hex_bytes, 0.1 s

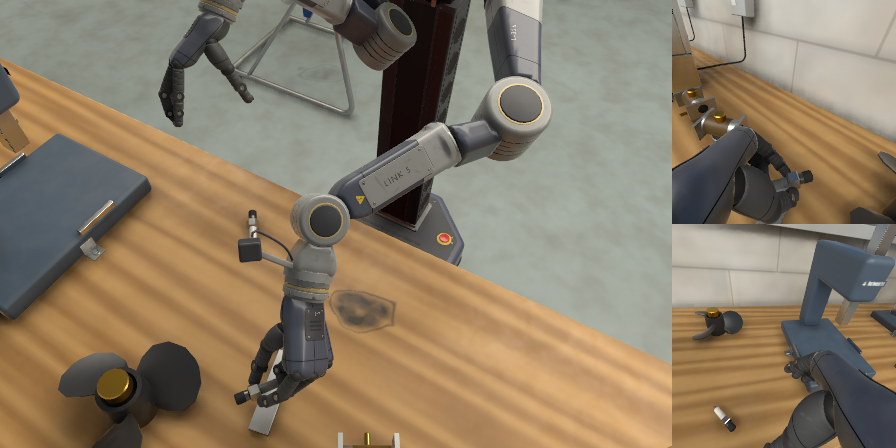R -204 550 648, 22 88 -41, -90 1 -44, 96, tips 15 -12 123, 21 106 124, 4 106 125, -13 107 122, -28 104 102. L -105 674 237, -58 76 -30, -46 -1 89, 6, tips 15 -32 124, 16 -61 125, 7 -45 63, -10 -43 56, -22 -42 51. Camera 742, -1 80 60, 100 1 0

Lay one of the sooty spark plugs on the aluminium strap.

8008008008008008000008008008008008008008008008008008008008008008007FD7E2850800800800FFF800800800800800800800800800800800800800800800
